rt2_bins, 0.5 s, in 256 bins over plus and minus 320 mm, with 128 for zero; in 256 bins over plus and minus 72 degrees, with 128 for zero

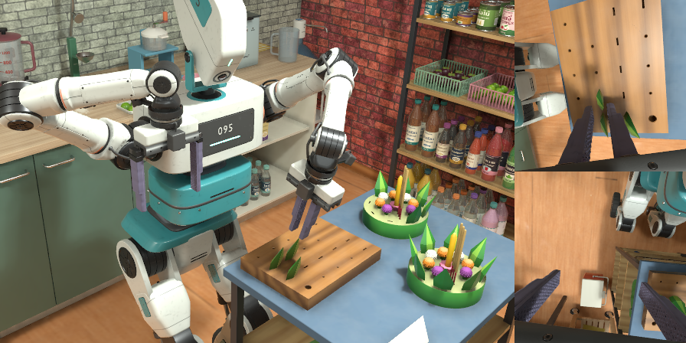R 303 -277 1107, 0 0 -100, 0 100 0, 128. L 430 2 969, -25 -1 -97, 96 7 -25, 22. Base. Camera 1262 -897 1752, -66 60 -46, 66 75 3

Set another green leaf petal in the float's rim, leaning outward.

0 128 128 128 128 128 128 0 124 128 113 128 128 128 211 128 128 128
